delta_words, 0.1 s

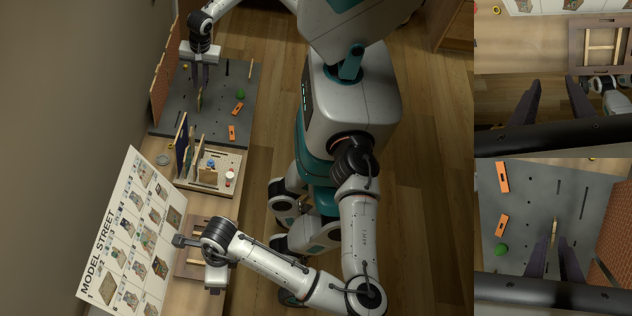R -63 1085 1068, 0 100 0, -99 0 15, 20. L 10 1049 365, 0 100 0, 3 0 100, 45. Base. Camera 1207, 5 82 57, 100 -6 0

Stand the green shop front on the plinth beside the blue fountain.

R down 4 away 2 ccw 1 L right 0 B500500500
